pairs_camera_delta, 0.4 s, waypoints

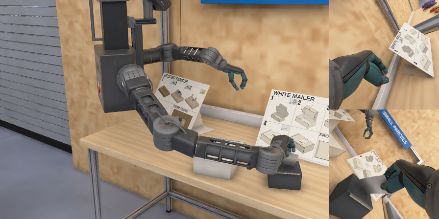R 457 166 1396, 60 45 66, 14 -87 47, 1, tips 15 44 123, 21 63 125, 5 57 125, -13 57 122. L 385 -115 1912, 28 91 30, -96 26 9, 10, tips 15 -34 124, 21 -60 125, 4 -60 125, -12 -60 122. Base. Camera 758, -2 -95 -31

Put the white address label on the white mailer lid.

R: position x=-7 y=-55 z=+16 rotation rx=+1.2 ry=+4.3 rz=+0.5 grip=-1 thumb thumb_x=+1 thumb_y=+3 thumb_z=-1 index index_x=+0 index_y=-1 index_z=+0 middle middle_x=+0 middle_y=-1 middle_z=-1 ring ring_x=+0 ring_y=+0 ring_z=+0 | L: position x=+0 y=+0 z=+0 grip=-1 thumb thumb_x=+0 thumb_y=+0 thumb_z=+0 index index_x=+0 index_y=+0 index_z=+0 middle middle_x=+0 middle_y=+1 middle_z=+0 ring ring_x=+0 ring_y=+0 ring_z=+0 | base forward=+0 left=+0 turn_left=+0.0
